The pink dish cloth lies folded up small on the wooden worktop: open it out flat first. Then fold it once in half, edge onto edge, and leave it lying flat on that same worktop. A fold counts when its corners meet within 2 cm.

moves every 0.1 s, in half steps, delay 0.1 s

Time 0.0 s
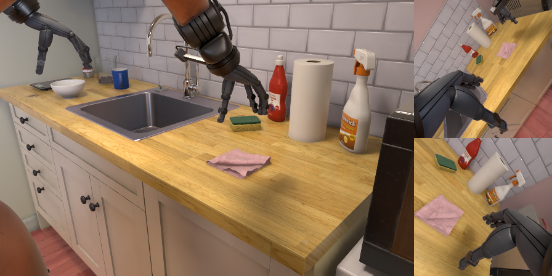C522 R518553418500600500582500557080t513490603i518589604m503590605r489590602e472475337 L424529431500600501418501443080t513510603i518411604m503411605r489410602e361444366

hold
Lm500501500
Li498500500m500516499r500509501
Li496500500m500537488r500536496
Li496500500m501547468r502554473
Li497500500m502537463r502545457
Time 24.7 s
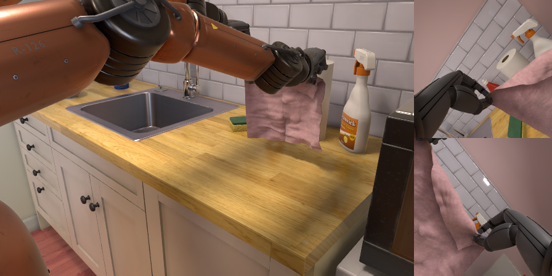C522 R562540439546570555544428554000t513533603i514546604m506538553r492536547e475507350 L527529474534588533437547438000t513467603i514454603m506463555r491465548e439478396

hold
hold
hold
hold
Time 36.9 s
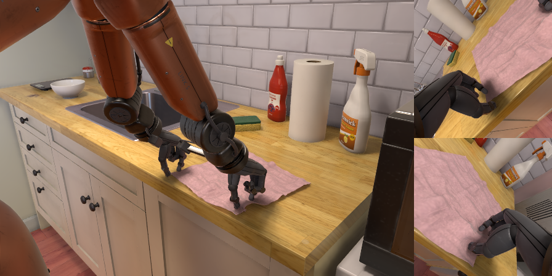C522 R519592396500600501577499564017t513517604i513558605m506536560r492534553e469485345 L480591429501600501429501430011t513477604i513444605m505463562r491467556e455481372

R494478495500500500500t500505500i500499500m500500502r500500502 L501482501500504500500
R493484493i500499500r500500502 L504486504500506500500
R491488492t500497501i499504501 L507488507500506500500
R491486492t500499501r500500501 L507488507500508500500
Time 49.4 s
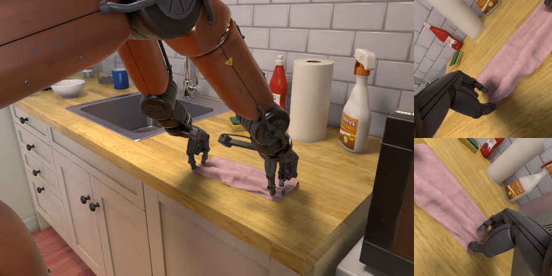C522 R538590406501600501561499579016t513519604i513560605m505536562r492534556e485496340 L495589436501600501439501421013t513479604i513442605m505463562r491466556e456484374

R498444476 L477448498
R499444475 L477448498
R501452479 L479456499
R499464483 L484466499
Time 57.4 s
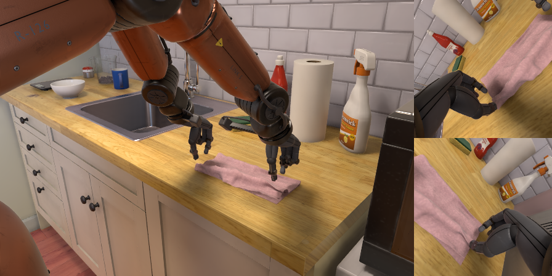C522 R538584408500600501565499576012t513521604i513555604m505536562r492534555e480493343 L497584436500600501435501424015t513480604i513442605m505463562r491466556e451479377

Rt500497501r500500501
hold
hold
R499502501t500490500i500510500 L503502500t500511500i500488500
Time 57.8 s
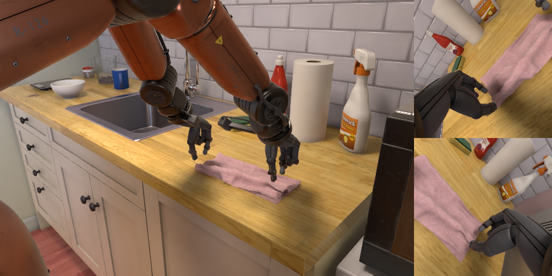C522 R538584408500600501565499576014t513520605i513558605m505536563r492534555e480492342 L496584436500600501435501424015t513480604i513442605m505463562r491466556e452479377

R497504503t500488500i500512500 L507502501500502500500t500516500i500483500
R497504506500502500500 L510504504500504500500
R496504507 L512504505500504500500
R496506507 L510504507500504500500i500498500
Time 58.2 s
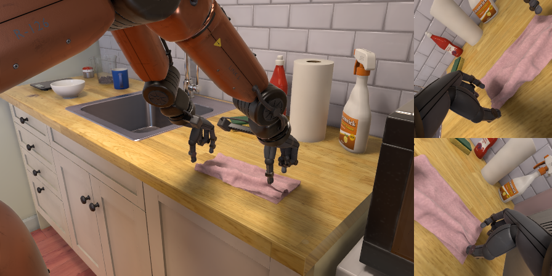C522 R538585409500600501565499576030t513510605i513569605m505536563r492534555e480493343 L498585436500600501434501425036t513494604i513426605m505463562r491466556e452480378

R497506506 L512504505500504500500
R497504506 L513504504500504500500
R496504507 L513504507500504500500
R496506507500502500500 L512504505500504500500
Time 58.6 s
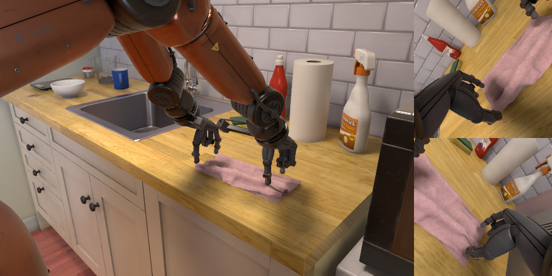C522 R537586410500600501565499576032t513509605i513570605m505536563r492534555e479495344 L501586438500600501431501427039t513496604i513425605m505463562r491466556e451481381

R497506506 L512506505500504500500
R497504506 L513506504
R497506506 L512504505500504500500
R499510504 L509510505
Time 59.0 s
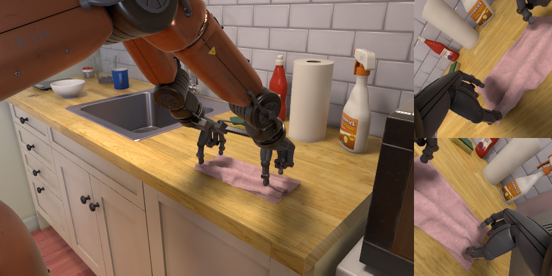C522 R536587412500600500566500575032t513509605i513570605m505536563r492534555e478497346 L504587439500600501430500429039t513496604i513425605m505463562r491466556e451483384

R499512501 L506514503
R500514500 L504518504
R500516500 L504516504
R500516500 L504514504
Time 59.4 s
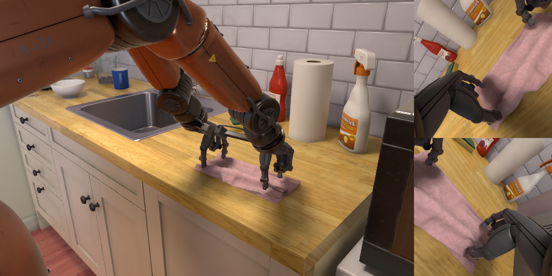C522 R536590412500600500566500575032t513509605i513570605m505536563r492534555e478499346 L505590440500600501429500430039t513496604i513425605m505463562r491466556e452486386

R497512500 L504512504
R497508500 L501510501
R500506500 L500508500
hold
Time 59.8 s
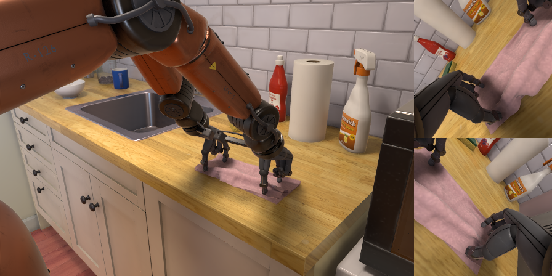C522 R536593412500600500566500575032t513509605i513570605m505536563r492534555e479501347 L506593440500600501429500430039t513496604i513425605m505463562r491466556e453489387

hold
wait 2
R500500500t500495500i500505500 L501502501t500506500i500494500
R501500501t500482499i500517499 L503502503t500516498i500483497
R502502504t500477496i500518498 L502502504t500518497i500482496
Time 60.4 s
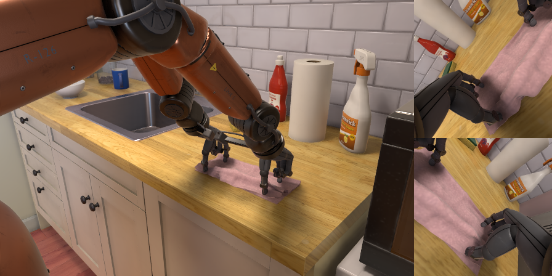C522 R536593412500600501566500575035t513506605i513573606m505536563r492534555e479502347 L506593441500600501429500430043t513499604i513423605m505463562r491466556e453489387

R503502506t500478494i500513498 L502502504t500516495i501485495
R504500504t500485494 L504500504t500510496i500495499
R504498504t500497499 L506498503t500500501i500501501
R504498504t500505503 L504498504t501495503i500505503
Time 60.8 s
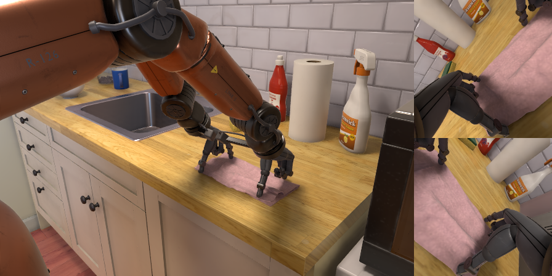C522 R537593413500600500566500575068t513482600i513589604m505536563r492534555e479503347 L507594441500600501429500430070t513517600i513406601m505463562r491466556e452490388

R504498504t500508504 L504498504t500494503
R504500504 L504498504
R503500506 L504500504
R503500506 L504500504
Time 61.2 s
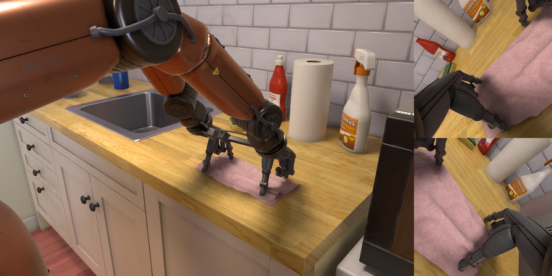C522 R538593414500600500566500575062t513488603i513589604m505536563r492534555e479505347 L508593442500600501429500430061t513511603i513411604m505463562r491466556e452491389

R504500504 L503500503
R504500504
R504498504
R503498503 L500498500
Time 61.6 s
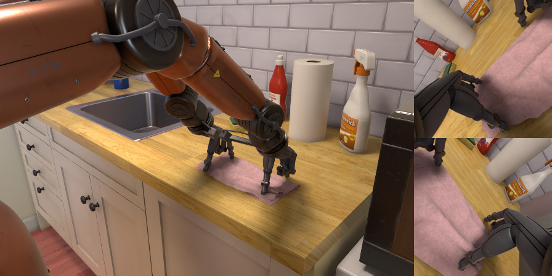C522 R539594415500600500566500575061t513489603i513589604m505536563r492534555e479507348 L509593443500600501429500430061t513511603i513412604m505463562r491466556e451491390

R503494503 L500494500
R500484500 L499484501i500498499
R500470497 L496472499i500499499
R497460486 L484460496
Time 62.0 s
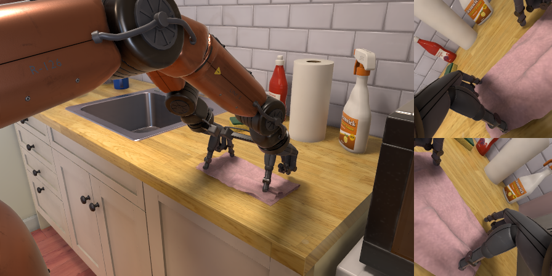C522 R540591416500600500566500575061t513489603i513589604m505536563r492534555e479507348 L508591443500600501429500430060t513511603i513412604m505463562r491466556e451490391

R496454475 L476454494
R496450469 L469452496
R497452468 L469452496
R496456469 L470456497
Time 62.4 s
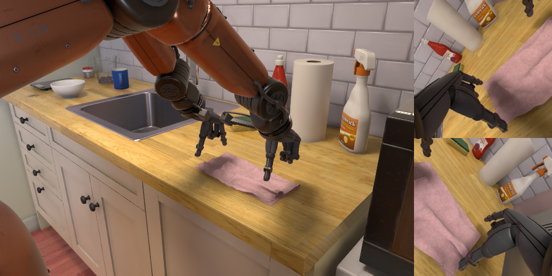C522 R539581411500600501566499575061t513489603i513589604m505536563r492534555e479495345 L503581443500600501429501430059t513511603i513414605m505463562r491466556e446481390

R497464473 L474464498
R498478485 L486478498
L496492499500502500500
hold
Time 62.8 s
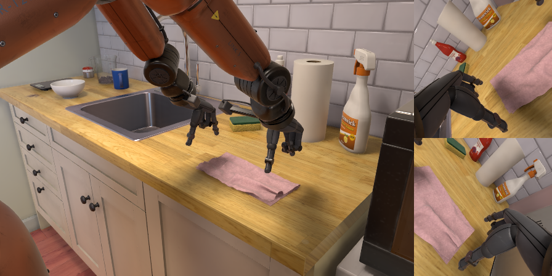C522 R538575406500600501566499575061t513489603i513589604m505536563r492534555e479486341 L499575442500600501429501430059t513511603i513414605m505463562r491466556e441474389

hold
hold
hold
hold
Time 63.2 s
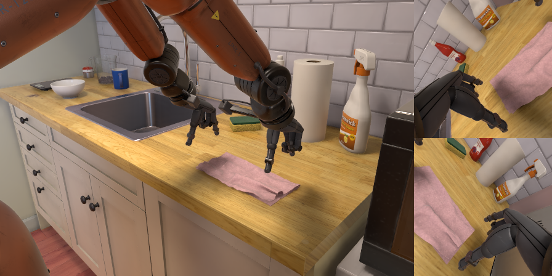C522 R538575406500600500566500575061t513489603i513589604m505536563r492534555e478486341 L499575442500600501428501430059t513511603i513414605m505463562r491466556e441474390

hold
hold
hold
hold
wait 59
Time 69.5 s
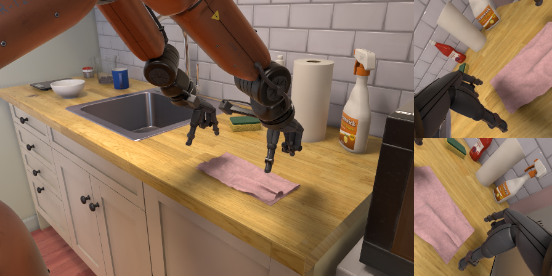C522 R538575406500600500566500575061t513489603i513589604m505536563r492534555e478486341 L499575442500600501428501430059t513511603i513414605m505463562r491466556e441474390

hold
hold
hold
hold
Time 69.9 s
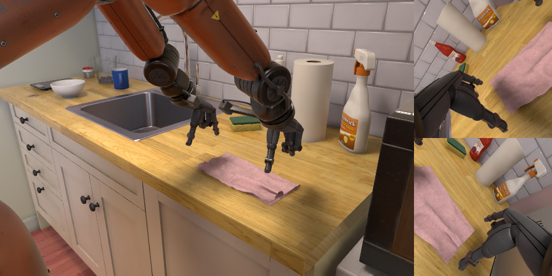C522 R538575406500600500566500575061t513489603i513589604m505536563r492534555e478486341 L499575442500600501428501430059t513511603i513414605m505463562r491466556e441474390

hold
hold
